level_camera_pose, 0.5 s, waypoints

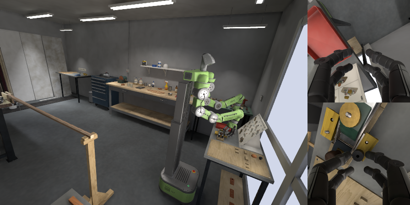R 841 718 1261, -24 97 0, 97 24 4, 27, tips 18 -22 146, 18 21 146, -18 19 146, -18 -18 146. L 1081 631 1581, 0 100 0, 89 1 46, 26, tips 18 21 146, 18 -21 147, -18 -21 147, -18 21 147. Base. Camera 766, 3 32 95, 100 -8 0
R710679565476597500597524504027t500500500i500500500m500500500r500500500 L770658645500600500589501546026t500500500i500500500m500500500r500500500 B500500500

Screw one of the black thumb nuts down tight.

R714680568488599508546499589027i500501501m500503501r500498500 L770658645500600500588500547026t500500501
